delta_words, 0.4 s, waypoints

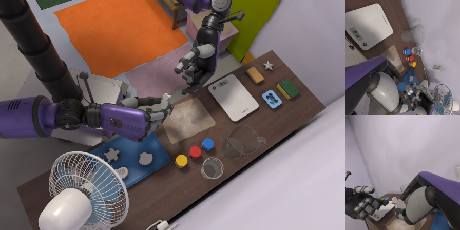R 45 814 401, 72 44 54, 69 -34 -63, 17, tips 26 52 217, 26 112 219, 12 78 110, -18 75 98, -39 73 89. L 121 772 492, -71 1 -71, -36 -86 35, 50, tips 26 -29 218, 26 -135 219, 11 -76 130, -17 -70 116, -37 -68 104. Camera 988, 9 91 40, 99 -10 0

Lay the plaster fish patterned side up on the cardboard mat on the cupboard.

R right 17 up 23 away 23 tipaway 7 ccw 5 tipright 15 close 15t501513497i501488497m500501500r500501499l501499501 L right 0 tipaway 0i500500500m500500500r500500500l500500500
